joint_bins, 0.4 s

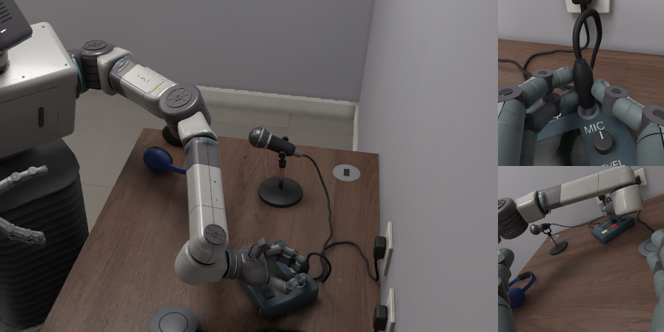R joints 36 48 -10 132 -87 40 -94, 542 -67 238, 45 89 -7, 80 -44 -40, 126, tips 0 -75 146, 12 74 147, -12 74 147. L joints 117 15 -111 47 -142 94 3, 869 351 79, 34 88 -34, 89 -41 -18, 12, tips 0 18 144, 12 -14 145, -12 -8 146. Torso joints 71. Camera 1549 -310 1088, -63 48 -61, 59 81 3

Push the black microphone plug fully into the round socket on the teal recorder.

128 128 128 128 128 128 128 255 128 128 128 128 128 128 128 128 128 126 126 125 128 124 129 132 0 128 128 128 128 128 128 128 128 128 128
